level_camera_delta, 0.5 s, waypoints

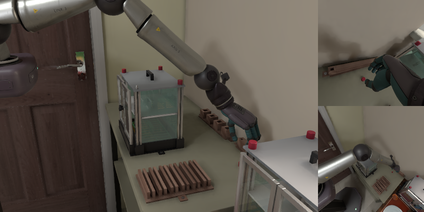R 263 408 780, 8 98 16, 88 1 -47, 28, tips 15 25 124, 21 69 125, 4 68 125, -13 69 122, -28 70 109. Base. Camera 506, 0 35 94, 100 1 0

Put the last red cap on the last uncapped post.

R503580497500500499499t500500500i500500500m500500500l500500500 B500500500
